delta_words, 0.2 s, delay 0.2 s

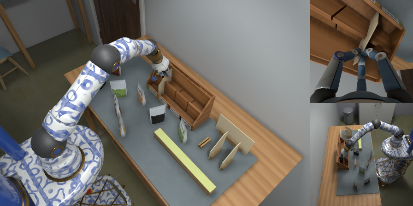R 59 914 905, 34 91 24, -61 2 79, 0, tips 0 -9 146, 5 4 146, -5 4 146. Base. Camera 1078, 0 79 61, 100 0 0

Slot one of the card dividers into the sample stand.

R left 1 down 1t500499500i501500500m499500500 B500500500
